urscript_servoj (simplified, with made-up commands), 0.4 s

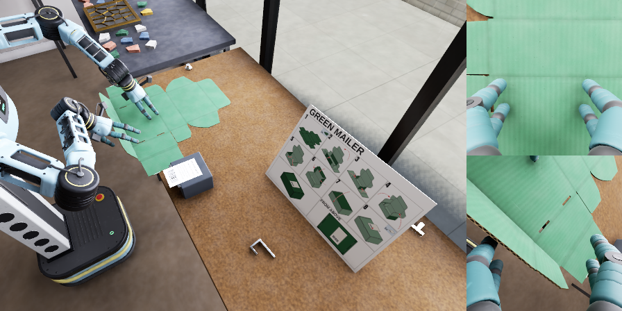R joints 56 47 -85 137 26 -95 128, 394 -126 845, 54 -6 -84, 62 -65 44, 112, tips 18 -66 131, 19 66 131, -19 66 131, -19 -66 131. L joints 86 18 -108 85 -111 65 -15, 538 43 802, 31 0 -95, 0 -100 0, 95, tips 19 56 131, 19 -56 131, -19 -56 131, -19 57 130. Torso joints 654. Base. Camera 398 -933 1629, 31 53 -79, 86 -51 -1
right: servoj([0.9711, 0.8190, -1.4831, 2.3996, 0.4583, -1.6606, 2.2294])
right: rq_move(0)
right: set_thumb([0.018, -0.066, 0.131])
right: set_index([0.019, 0.066, 0.131])
right: set_middle([-0.019, 0.066, 0.131])
right: set_ring([-0.019, -0.066, 0.131])
left: servoj([1.5005, 0.3167, -1.8884, 1.4835, -1.9293, 1.1319, -0.2633])
left: rq_move(38)
left: set_thumb([0.019, 0.056, 0.131])
left: set_index([0.019, -0.056, 0.131])
left: set_middle([-0.019, -0.056, 0.131])
left: set_ring([-0.019, 0.057, 0.130])
set_torso([0.654])
set_base([0.000, 0.000, 0.0000])

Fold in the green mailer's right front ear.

right: servoj([0.8182, 1.1395, -1.3142, 2.4020, 0.5865, -1.3956, 2.6026])
left: servoj([1.4798, 0.3145, -1.9039, 1.4739, -1.9543, 1.1041, -0.2523])
left: rq_move(37)
left: set_middle([-0.019, -0.054, 0.132])
left: set_ring([-0.019, 0.062, 0.130])
set_torso([0.652])
